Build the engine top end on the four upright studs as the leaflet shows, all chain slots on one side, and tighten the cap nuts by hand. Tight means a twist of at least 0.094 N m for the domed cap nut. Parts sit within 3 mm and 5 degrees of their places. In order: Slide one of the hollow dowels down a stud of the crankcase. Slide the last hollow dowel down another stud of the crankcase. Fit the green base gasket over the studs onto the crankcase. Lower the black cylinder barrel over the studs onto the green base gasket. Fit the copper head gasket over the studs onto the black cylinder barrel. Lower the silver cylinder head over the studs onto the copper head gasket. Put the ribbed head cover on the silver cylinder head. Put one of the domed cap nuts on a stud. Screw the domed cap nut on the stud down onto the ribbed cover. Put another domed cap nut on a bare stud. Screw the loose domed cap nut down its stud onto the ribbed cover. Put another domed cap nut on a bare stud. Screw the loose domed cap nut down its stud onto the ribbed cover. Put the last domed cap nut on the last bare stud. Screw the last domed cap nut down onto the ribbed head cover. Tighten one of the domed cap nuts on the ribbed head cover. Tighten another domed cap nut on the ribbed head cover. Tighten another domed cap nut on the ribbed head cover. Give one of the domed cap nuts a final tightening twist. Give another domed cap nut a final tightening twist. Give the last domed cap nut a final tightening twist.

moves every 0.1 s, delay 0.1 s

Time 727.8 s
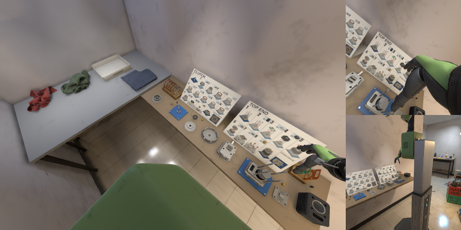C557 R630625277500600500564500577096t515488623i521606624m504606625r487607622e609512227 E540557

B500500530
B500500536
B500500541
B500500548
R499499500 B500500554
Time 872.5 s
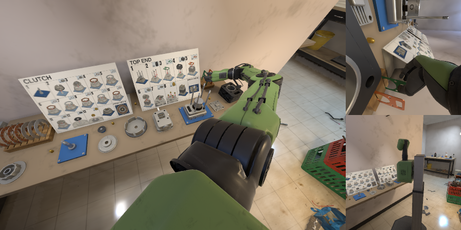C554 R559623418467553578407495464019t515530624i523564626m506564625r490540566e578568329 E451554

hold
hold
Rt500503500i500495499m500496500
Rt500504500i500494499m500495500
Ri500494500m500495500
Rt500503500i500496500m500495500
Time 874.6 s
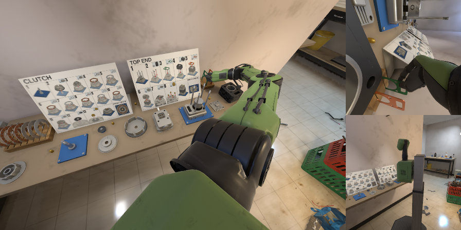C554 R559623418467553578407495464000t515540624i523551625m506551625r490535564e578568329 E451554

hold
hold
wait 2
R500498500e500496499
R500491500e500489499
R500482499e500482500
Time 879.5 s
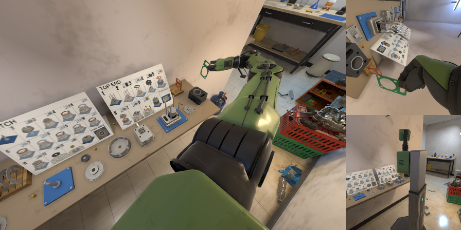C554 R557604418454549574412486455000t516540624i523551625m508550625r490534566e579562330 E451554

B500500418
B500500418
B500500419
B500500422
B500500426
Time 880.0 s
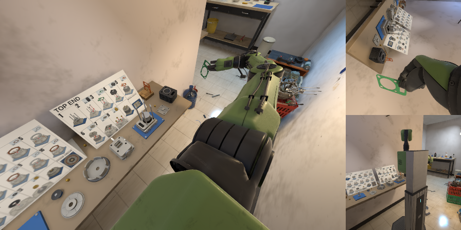C554 R557604418454549574412486455000t516540624i523551625m508550625r490534566e579562330 E451554

B500500431
B500500437
B500500445
R499500500 B500500454
B500500463
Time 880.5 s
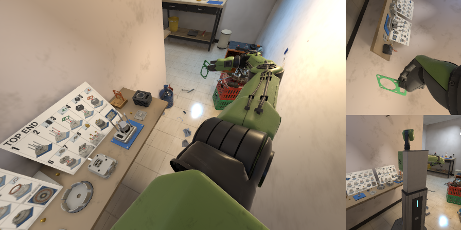C554 R557604418454549574412486455000t516540624i523551625m508550625r490534566e577562331 E451554

R498500500 B500500472
B500500483
R497499500 B499500493
B492500499
R499500500 B479500501
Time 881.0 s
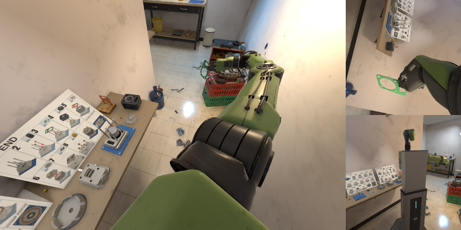C554 R556605418454549574412486455000t516540624i523551625m508550625r490534566e576563331 E451554

B464500501
B452500500
B444500500
B440500500
B442500500
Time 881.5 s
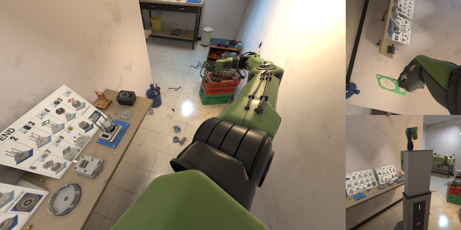C554 R556605419455549574412486455000t516540624i523551625m508550625r490534566e578563330 E451554

B449500500
B460500500
B473500500
B488500501
B498500506
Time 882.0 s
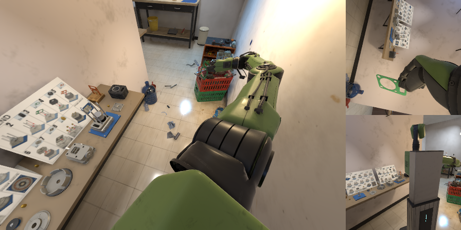C554 R556605419454549574412486455000t516540624i523551625m508550625r490534566e575563333 E451554

B501500516
B500500529
R499499500 B500500541
R498499499 B500500552
B500500562
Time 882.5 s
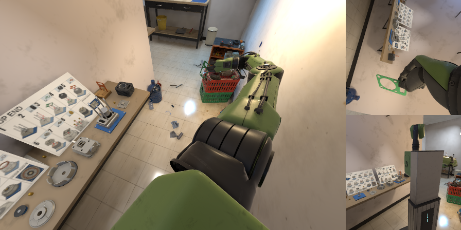C554 R556605419454549574412486455000t516540624i523551625m508550625r490534566e573563334 E451554

B500500569
R498500501 B500500574
R499499500 B500500577
B500500579
B500500578
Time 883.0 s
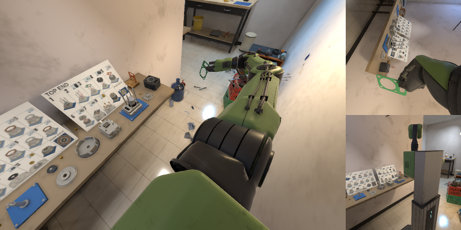C554 R555605419454549574412486455000t516540624i523551625m508550625r490534566e572563334 E451554

B500500575
B500500570
B500500563
B500500554
R501500499 B500500543
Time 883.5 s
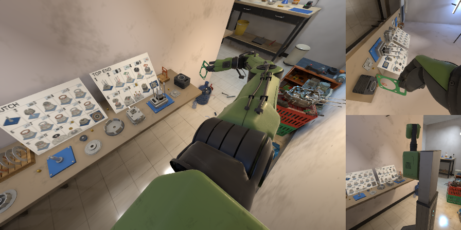C554 R556605419454549574412486455000t516540624i523551625m508550625r490534566e574563333 E451554

B500500532
R502500499 B500500519
B500500508
R502499499
hold
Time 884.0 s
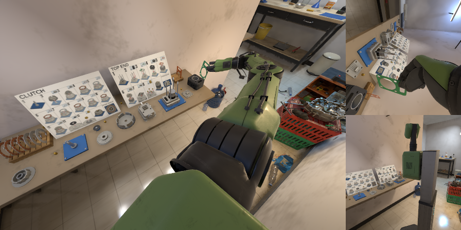C554 R556605419455549574412486455000t516540624i523551625m508550625r490534566e576563332 E451554

hold
hold
R483506518511503498500
R465513534523507495500
R456515538527510492500
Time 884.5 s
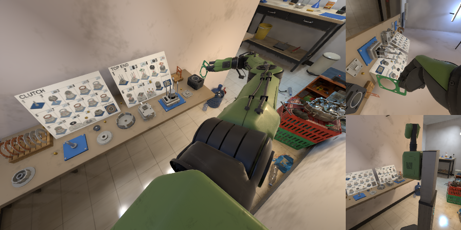C554 R552606424458542580410493456000t516540624i523551625m508550625r490534566e575565332 E451554

R454511534527512490500
R452506527526512488500
R452501521525512487500
R453495515523512485500
R454491509520512484500
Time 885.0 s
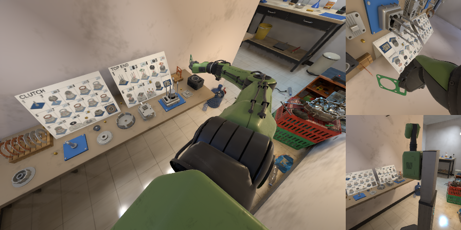C554 R528609439481505598406527480000t516540624i523551625m508550625r490534566e574574330 E451554

R456486501518512483500
R458482494516512482500
R460478486514512480500
R463477480512512479500
R468477475509511478500
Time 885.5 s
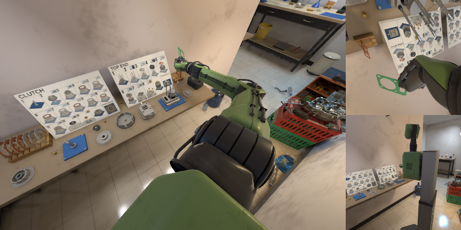C554 R507598437500478598420558513000t516540624i523551625m508550625r490534566e569584330 E451554

R471480470507509476500
R472493463503506473500
R473506458498504472500
R477515454493504471500
R483518453488503471500
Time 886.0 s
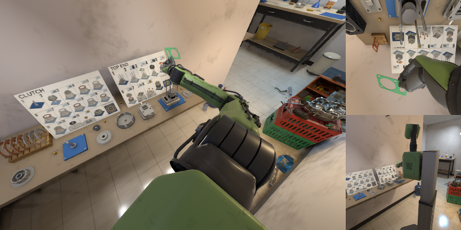C554 R491594418499472596457587525000t516540624i523551625m508550625r490534566e557601326 E451554

R491520454485503474500
R498519458483502477500
R502516465485501482500
R503512474488501487500
R503508483491500491500
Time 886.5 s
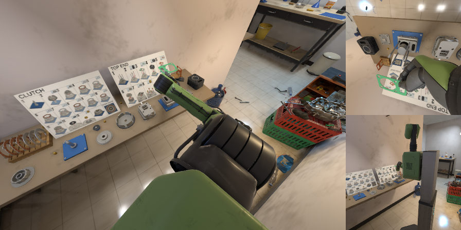C554 R488605396496498600497600502000t516540624i523551625m508550625r490534566e544613320 E451554

R502505488494500494500
R501503493496500497500
R501501497
R500500499499500499500
hold
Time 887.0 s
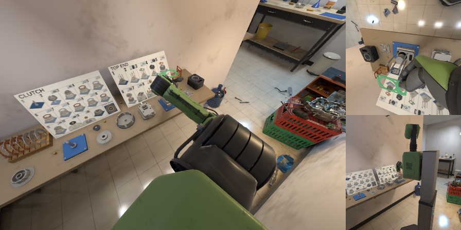C554 R488607391496506600505600494000t516540624i523551625m508550625r490534566e542614319 E451554

hold
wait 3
R500501500
hold
hold
hold
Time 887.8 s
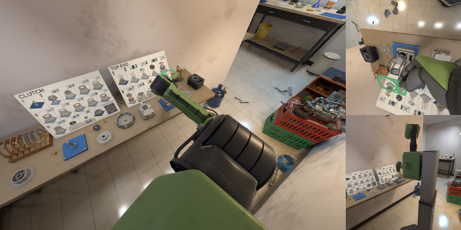C554 R488607391496507600506600494000t516540624i523551625m508550625r490534566e541614319 E451554

R501506502500501501500
R503512504
R504513504499501501500
R503511502
R501508501499500501500
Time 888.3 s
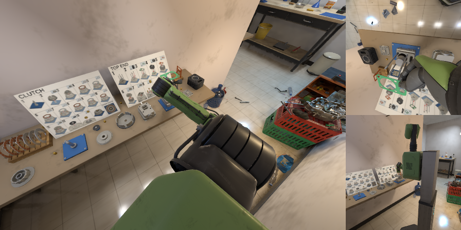C554 R490612392498507600504600493000t516540624i523551625m508550625r490534566e543615318 E451554

R500507500
hold
R500502500
R500501500499500500500
hold
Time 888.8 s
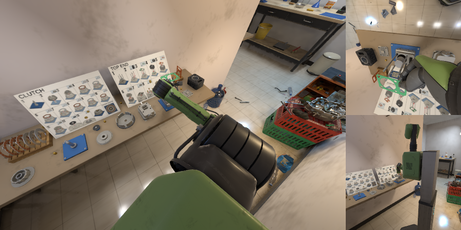C554 R490614392498508600504600492000t516540624i523551625m508550625r490534566e544615317 E451554

hold
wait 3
R500500500
R500504500
R500511500e501508498
R500514499e501514499
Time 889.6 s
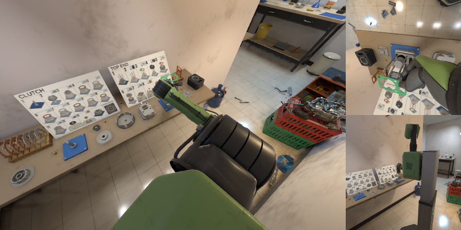C554 R490616393498508600504600492000t516540624i523551625m508550625r490534566e544615317 E451554

R499511499e500512500
R499503500
hold
hold
hold
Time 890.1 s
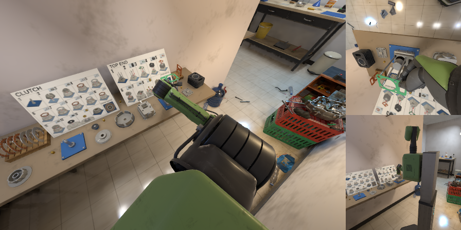C554 R490615392497508600504600492000t516540624i523551625m508550625r490534566e544615317 E451554

hold
hold
R500500500
hold
hold
hold
hold
R500500500501500500500
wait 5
R499499500
hold
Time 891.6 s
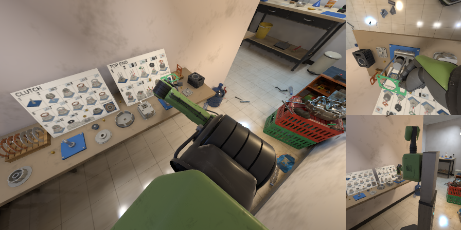C554 R490615393497508600504600492000t516540624i523551625m508550625r490534566e544615317 E451554

hold
hold
R500502499
R500507499e500508500
R500512500e500513501
R499511500500500500500e499512501
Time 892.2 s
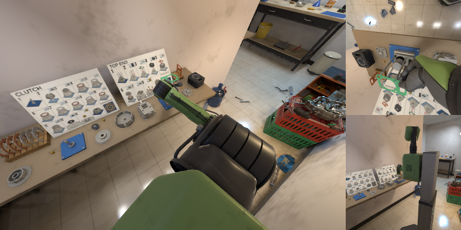C554 R490615393497508600504600492000t516540624i523551625m508550625r490534566e544616317 E451554

hold
hold
hold
hold
hold
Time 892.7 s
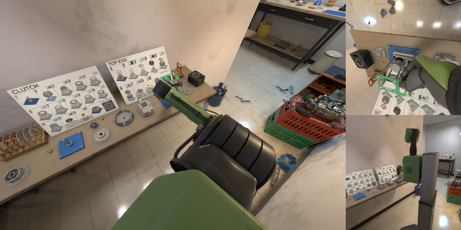C554 R490615393497508600503600492000t516540624i523551625m508550625r490534566e544615317 E451554

R500503500
R500509500e500509500
R500517500e500518501
R500524500e500523500
R500527500e501523498
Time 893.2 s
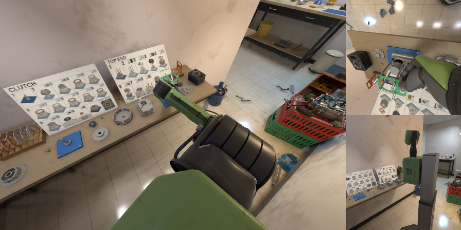C554 R490616393497508600503600492000t516540624i523551625m508550625r490534566e544615317 E451554

R500526500e501523498
R499523499e500523499
R499522499e499522500
R499522500e499522500
R500521500e499522500
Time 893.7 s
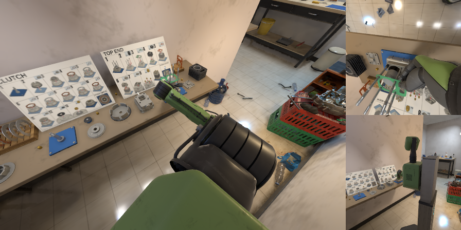C554 R490616393497508600503600492000t516540624i523551625m508550625r490534566e545615316 E451554

R500516500e498521502
R499508500e498513502
R499502500
hold
hold
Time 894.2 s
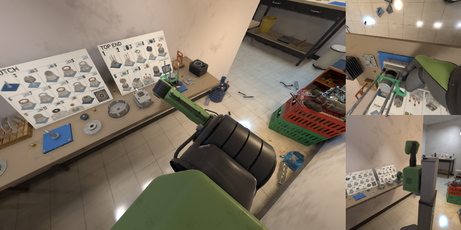C554 R490615393497508600503600492000t517540624i523551625m508550625r490534566e544615317 E451554

hold
Rt502522491i497489495m497489494r500499501
Rt501510496i499495498m499495497
Rt500499500i500501500m500501500r500500499
Rt500498500i500502500m500502500r500501499
Rt500497500i500503500m500503500
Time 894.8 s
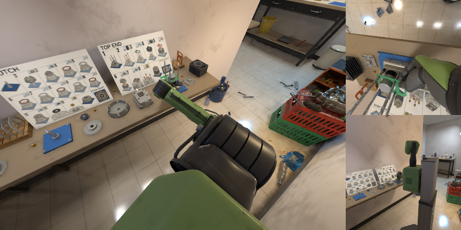C554 R490615393497508600503600492000t517539624i524553626m509551625r490533566e544615317 E451554

Rt500497500i500503500m500504500
Rt499494500i500506500m500509500r500502500
Rt499497500m499507500r500504500
Ri500504500m498504500r500505501
Rt499500500
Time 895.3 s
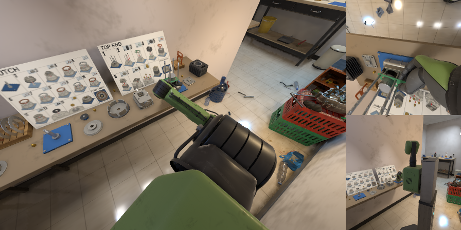C554 R490615393497508600503600492012t516533624i524559625m508560625r490537565e544615317 E451554

hold
R500499497r500501500
R501498492
R501498488
R500497487499500501500
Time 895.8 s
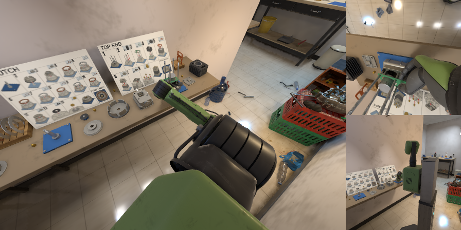C554 R490615390497508600503600492013t515533624i524560625m507560625r490540566e545615316 E451554

R500497484
R501496481499499500500
R501497483
R500498489
R500499495500500500500
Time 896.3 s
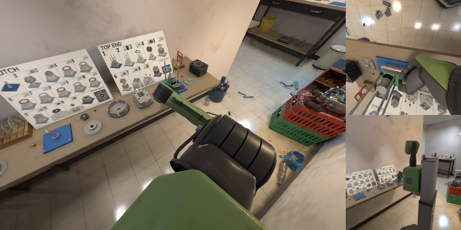C554 R490613382496510599503600490013t515533624i524560625m507560625r490540566e546617314 E451554

hold
R500500499500500500500
hold
hold
hold
R500496500e500496500
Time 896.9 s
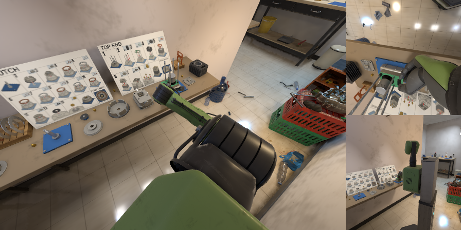C554 R490613381496510599503599490013t515533624i524560625m507560625r490540566e546617314 E451554

R500489500e500489500
R500481500e500482500
R500476500e499478501
R500476500e500477501
R500480500e501478499
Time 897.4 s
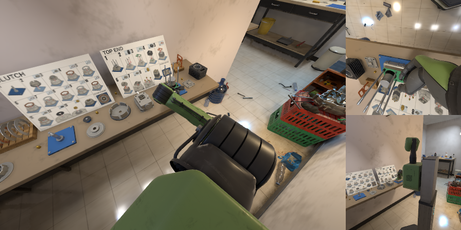C554 R490612381496510599503600490013t515533624i524560625m507560625r490540566e546618314 E451554

R500488500e502485499
hold
hold
hold
hold
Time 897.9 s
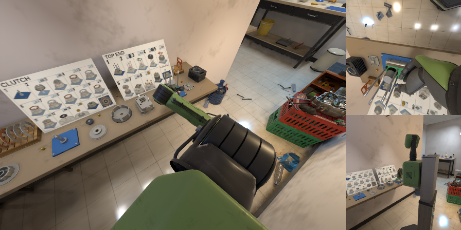C554 R490613381496510599503599490013t515533624i524560625m507560625r490540566e546617314 E451554

hold
R482494515504497506500t500492500i500508500m500508500
R464489531508494513500t500486500i500515500m500515500
R454487536509493516500i500513500
R452487534508493518500
R451489530506496523500
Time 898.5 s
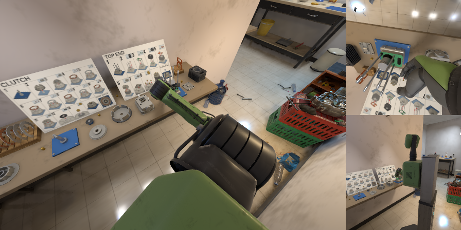C554 R475608393487499599485599499039t515520624i524574625m507574625r490540566e535618316 E451554

R451495526502500527500
R455506516494504529500
R460514505488508529500
R463512498486510528500
R466501497486510528500
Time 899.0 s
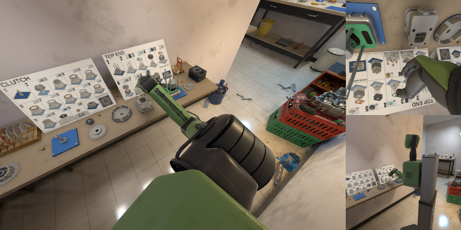C554 R453610403496501600440580497041t515519624i524575625m507575625r490540566e516619316 E451554

R469481501489510529500
R471463505492510530500
R471459507491510530500
R469464506488510529500
R467469504486509529500
